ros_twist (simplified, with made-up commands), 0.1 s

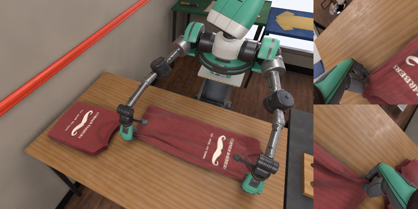R 642 -302 827, -57 -1 -82, 82 0 -57, 0, tips 16 42 123, 16 58 125, 4 56 125, -13 51 121, -28 53 109. L 637 289 826, -57 -1 -82, -82 0 57, 0, tips 17 -45 121, 20 -61 125, 5 -59 124, -13 -55 122, -27 -56 109. Base. Camera 1127 102 1746, -59 -32 -74, -45 89 -3

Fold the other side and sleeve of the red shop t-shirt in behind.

right_twist: {linear: {x: 0.031, y: 0.006, z: 0.000}, angular: {x: 0.07, y: -0.19, z: 0.01}}
right_gripper: {position: 0.000}
right_thumb: {thumb_x: 0.000, thumb_y: 0.000, thumb_z: 0.000}
right_index: {index_x: 0.000, index_y: 0.000, index_z: 0.000}
right_middle: {middle_x: 0.000, middle_y: 0.000, middle_z: 0.000}
right_ring: {ring_x: 0.000, ring_y: 0.000, ring_z: 0.000}
right_little: {little_x: 0.000, little_y: 0.000, little_z: 0.000}
left_twist: {linear: {x: 0.019, y: -0.008, z: -0.006}, angular: {x: 0.07, y: -0.19, z: 0.00}}
left_gripper: {position: 0.000}
left_thumb: {thumb_x: 0.000, thumb_y: 0.000, thumb_z: 0.000}
left_index: {index_x: 0.000, index_y: 0.000, index_z: 0.000}
left_middle: {middle_x: 0.000, middle_y: 0.000, middle_z: 0.000}
left_ring: {ring_x: 0.000, ring_y: 0.000, ring_z: 0.000}
left_little: {little_x: 0.000, little_y: 0.000, little_z: 0.000}
cmd_vel: {linear: {x: 0.000, y: 0.000}, angular: {z: 0.00}}
